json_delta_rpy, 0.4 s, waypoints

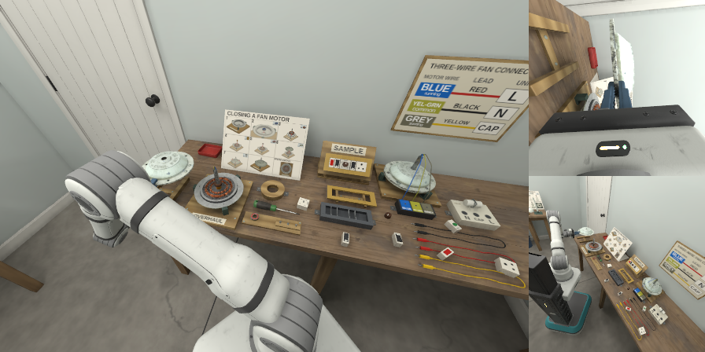R 698 126 147, 69 -73 -1, 2 1 100, 6. Base. Head -35 43. Camera -7 103 706, 60 -42 -68, -57 -82 0

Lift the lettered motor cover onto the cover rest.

{"arm": {"position": {"x": 34.1, "y": 38.1, "z": -82.8}, "rotation": {"roll": -0.6, "pitch": -0.6, "yaw": 0.4}, "grip": 0.00}, "base": {"forward": 0.3, "left": 0.0, "turn_left": 0.0}}
